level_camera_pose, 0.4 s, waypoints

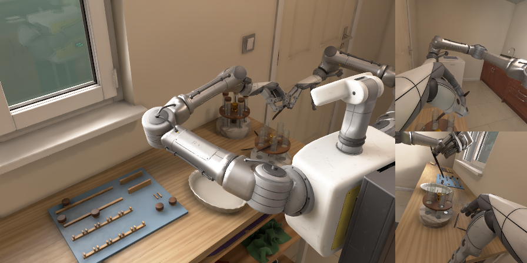R 459 774 1409, -12 93 -35, -97 -18 -16, 104, tips 9 -10 133, 25 112 135, 6 113 135, -11 113 131. L 312 654 1182, 61 68 -41, -71 23 -66, 0, tips 18 -43 122, 19 -60 123, 7 -48 70, -11 -45 62. Base. Camera 1799, 0 54 84, 100 1 0
R615694602488593465403482484104t500500500i500500500m500500500r500500500 L578664545561568459429523434000t500500500i500500500m500500500r500500500 B500500500

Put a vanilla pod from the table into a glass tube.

L569655552581542459452509413000t500495499i500504498
